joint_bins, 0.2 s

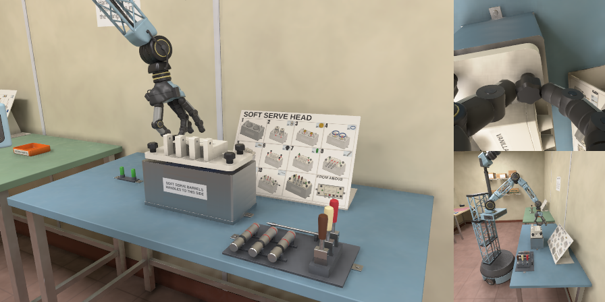R joints -40 47 -32 104 23 34 -5, 714 141 213, 7 -17 -98, 100 8 6, 24, tips 0 -25 176, 30 95 176, 0 22 178, -30 95 176. Torso joints 607. Base. Camera 7 -876 486, 66 71 -26, 73 -68 -3

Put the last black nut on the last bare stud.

128 128 128 128 128 129 129 34 128 123 129 128 128 128 128 136 131 128 128 128 128 128 128 128
